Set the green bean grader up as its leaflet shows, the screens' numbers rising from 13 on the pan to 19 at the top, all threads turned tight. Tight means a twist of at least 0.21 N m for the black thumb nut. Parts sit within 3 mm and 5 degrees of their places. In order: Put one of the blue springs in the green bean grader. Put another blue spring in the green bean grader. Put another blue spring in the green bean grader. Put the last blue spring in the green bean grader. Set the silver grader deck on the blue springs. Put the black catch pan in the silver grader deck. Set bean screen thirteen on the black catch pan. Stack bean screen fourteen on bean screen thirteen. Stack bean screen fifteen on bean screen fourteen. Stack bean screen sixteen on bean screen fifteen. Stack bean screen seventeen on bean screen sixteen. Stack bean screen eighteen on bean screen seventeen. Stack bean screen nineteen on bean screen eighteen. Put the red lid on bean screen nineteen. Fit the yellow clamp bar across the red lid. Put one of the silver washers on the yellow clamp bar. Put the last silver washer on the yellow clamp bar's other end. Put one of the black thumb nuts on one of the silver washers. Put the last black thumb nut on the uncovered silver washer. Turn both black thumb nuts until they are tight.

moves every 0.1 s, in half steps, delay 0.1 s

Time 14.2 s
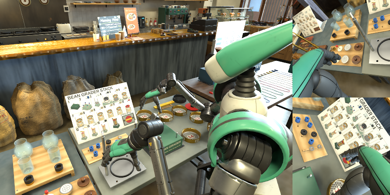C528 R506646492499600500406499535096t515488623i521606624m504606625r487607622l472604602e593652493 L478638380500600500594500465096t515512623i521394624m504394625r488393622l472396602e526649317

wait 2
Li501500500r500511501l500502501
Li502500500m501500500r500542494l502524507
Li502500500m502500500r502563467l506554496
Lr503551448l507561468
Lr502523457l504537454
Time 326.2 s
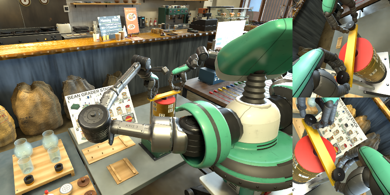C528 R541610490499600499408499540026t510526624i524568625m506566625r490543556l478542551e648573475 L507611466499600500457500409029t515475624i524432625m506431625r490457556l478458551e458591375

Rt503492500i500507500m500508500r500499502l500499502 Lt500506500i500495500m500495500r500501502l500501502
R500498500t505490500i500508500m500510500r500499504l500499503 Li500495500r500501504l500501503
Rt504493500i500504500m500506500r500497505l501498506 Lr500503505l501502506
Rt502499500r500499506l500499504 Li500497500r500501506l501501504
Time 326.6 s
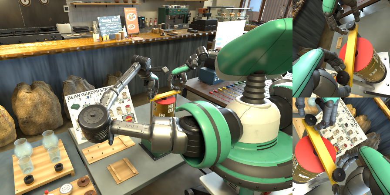C528 R541610490499600499408499540042t514518624i524575625m506575625r490542559l478541553e648573475 L507611466499600500458500409039t514480624i524427625m506426625r490458559l478459553e458591375

R500492500 L500494500m500499500l500500503
R500476500r500500504l500500502 L500480500r500499503l500500502
R501456501 L500462497r500500502
R509440506 L500448497r500500502
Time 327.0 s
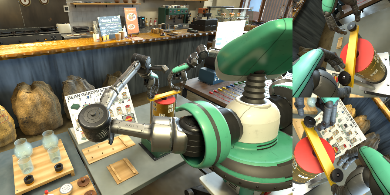C528 R541607490499600499408499540042t515518624i524575625m506575625r490540564l478540557e648572475 L507609466499600500458500409042t514481624i524425625m506425625r490459564l478460558e458590375

R520430511m501500500r500500501l500500502 L494442494l501500501
R537426522 L483442489r500500501
R544432526e521478487 L473444482
R534448522l501499501e515484490 L467448476l500501501
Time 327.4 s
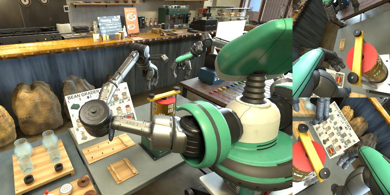C528 R546593493499600499408499540042t515518624i524575625m507575625r490540566l478540559e649569473 L504597465499600500458500409042t514481624i524425625m506425625r490459566l479460559e459587377

R520466514 L467452476
R510482507 L473466482
L481476487
R501498501 L491488494
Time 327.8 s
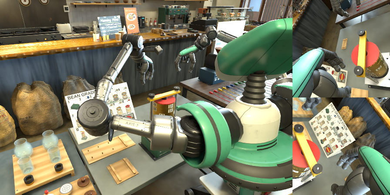C528 R550587496499600499408499540042t515518624i524575625m507575625r490540566l479539560e651567472 L498589461499600501458500409042t514481624i524425625m506425625r490459566l479461560e459585374

L497494497
hold
hold
hold
R497504497501494499500t500502500i499499500 L510514507t501499500
